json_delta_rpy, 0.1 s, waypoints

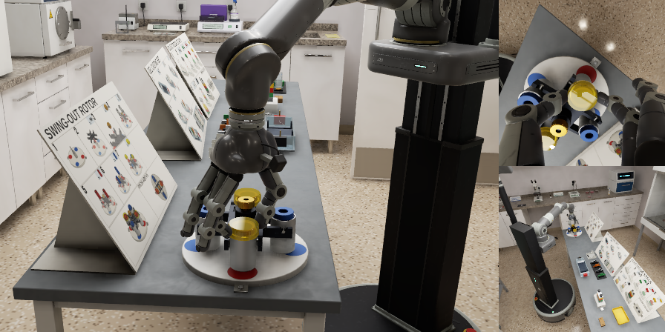R 790 201 101, 1 0 -100, 99 -13 1, 47, tips 0 -35 175, 30 95 176, 0 35 177, -30 95 177. Base. Camera 1330 890 519, -59 -74 -34, -79 62 2

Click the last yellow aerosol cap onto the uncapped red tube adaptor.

{"arm": {"position": {"x": 0.1, "y": 0.1, "z": -4.2}, "grip": 0.21, "thumb": {"thumb_x": 0.0, "thumb_y": 31.1, "thumb_z": -11.0}, "index": {"index_x": 0.0, "index_y": 0.5, "index_z": -0.3}, "middle": {"middle_x": 0.0, "middle_y": -48.9, "middle_z": -23.0}, "ring": {"ring_x": 0.0, "ring_y": 0.7, "ring_z": -0.8}}, "base": {"forward": -0.2, "left": 0.0, "turn_left": 0.0}}
